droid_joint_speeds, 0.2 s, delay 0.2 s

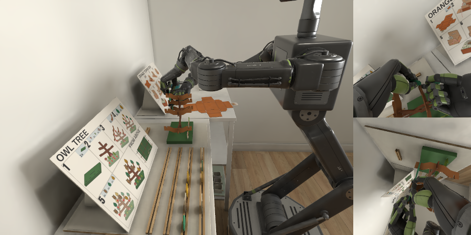R joints 48 44 -54 85 -48 42 -61, 577 -92 206, 42 82 40, -5 46 -89, 0, tips 32 78 95, 29 110 121, 6 40 64, -10 38 58, -22 37 55. L joints 89 2 -84 75 48 -85 78, 584 -74 212, 6 -2 -100, -99 -9 -5, 0, tips 14 -39 125, 23 -52 126, 6 -53 125, -10 -43 56, -22 -42 51. Torso joints 443. Base. Camera 339 877 554, 20 -87 -44, -98 -19 -7

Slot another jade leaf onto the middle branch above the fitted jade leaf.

[0.02, 0.00, -0.01, 0.01, -0.01, -0.01, 0.03, 1.00, 0.000, 0.000, 0.000, 0.000, 0.000, 0.000, 0.000, 0.000, 0.000, 0.000, 0.000, 0.000, 0.000, 0.000, 0.000, -0.03, 0.00, -0.02, 0.01, -0.03, -0.01, 0.05, 1.00, 0.000, 0.000, 0.000, 0.000, 0.000, 0.000, 0.000, 0.000, 0.000, 0.000, 0.000, 0.000, 0.000, 0.000, 0.000, -0.001, 0.000, 0.000, 0.00]
